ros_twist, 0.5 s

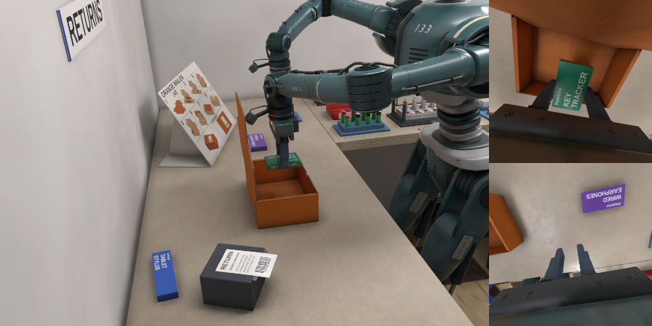R 433 -271 177, 2 0 -100, 4 -100 0, 26. L 487 48 138, 0 -2 -100, 0 -100 2, 54. Base. Camera 674 1203 681, -6 -90 -43, -99 11 -8

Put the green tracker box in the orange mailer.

right_twist: {linear: {x: 0.000, y: 0.000, z: 0.000}, angular: {x: 0.00, y: 0.00, z: 0.00}}
right_gripper: {position: 0.026}
left_twist: {linear: {x: 0.019, y: -0.071, z: -0.010}, angular: {x: 0.01, y: 0.00, z: 0.01}}
left_gripper: {position: 0.051}
cmd_vel: {linear: {x: 0.000, y: 0.000}, angular: {z: 0.000}}
